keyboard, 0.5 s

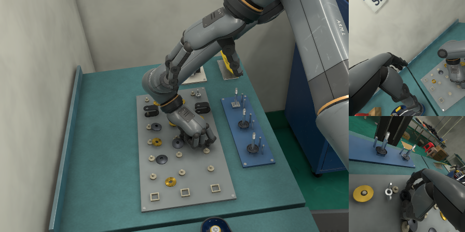R 0 750 717, 1 100 -1, 79 -1 -62, 15, tips 17 24 107, 26 67 109, 6 44 67, -13 40 60. L 26 385 550, 0 100 0, 100 0 -1, 96, tips 17 13 122, 29 -106 123, 6 -107 125, -18 -107 121. Camera 753, -6 66 75, 100 8 0

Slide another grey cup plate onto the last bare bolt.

R> d3 r19 w6 e1 x3 middle 0 1 0
